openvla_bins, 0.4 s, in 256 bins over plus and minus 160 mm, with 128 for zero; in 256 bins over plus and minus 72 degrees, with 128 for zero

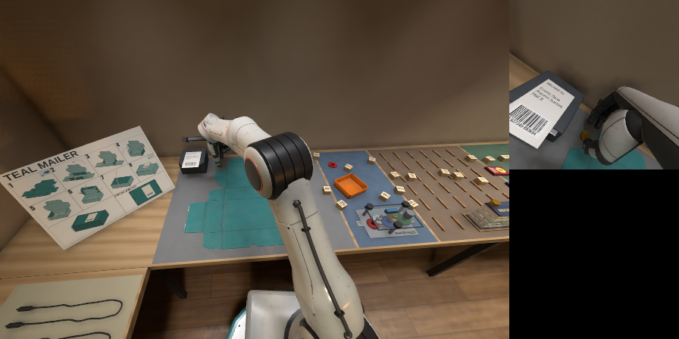R -180 -54 949, 0 72 69, -7 -69 72, 32, tips 21 40 176, 33 93 178, 9 93 178, -14 57 94, -30 56 85. Base. Camera 1433, 0 -72 -69

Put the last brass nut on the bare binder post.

128 129 129 128 128 128 61 128 128 128 128 128 128 128 128 128 128 128 128 128 128 128 128 128 128
